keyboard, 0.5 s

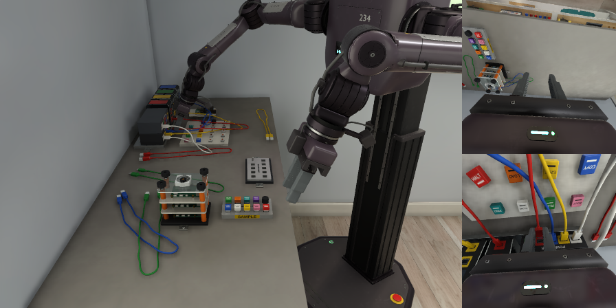R -241 596 1373, -41 91 1, -4 0 -100, 15. L 106 391 584, -38 93 0, 0 -1 -100, 40. Base. Camera 640, -1 47 88, 100 3 0

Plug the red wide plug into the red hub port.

R> r1 s1 x15
